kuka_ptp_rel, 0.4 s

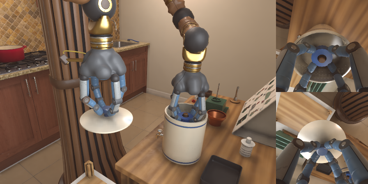R joints 46 83 -131 116 62 -59 -9, 502 -205 276, 0 0 -100, 0 100 0, 24, tips 0 -20 178, 21 2 179, 0 24 179, -23 2 179. L joints 45 35 -95 91 35 -88 -49, 581 96 178, -1 -1 -100, 14 99 -1, 52, tips 0 36 178, 36 0 178, 0 -36 178, -36 0 178. Torso joints 750. Base. Camera 951 -454 545, -71 59 -39, 64 77 1

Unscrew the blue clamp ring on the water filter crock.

R: PTP_REL {A1 -0.02, A2 -0.01, A3 0.01, A4 -0.05, A5 0.03, A6 0.01, A7 -0.04}
R: GRIP(9.4)
L: PTP_REL {A1 -0.13, A2 -9.40, A3 9.98, A4 0.21, A5 -9.40, A6 -4.94, A7 35.78}
L: GRIP(37.2)
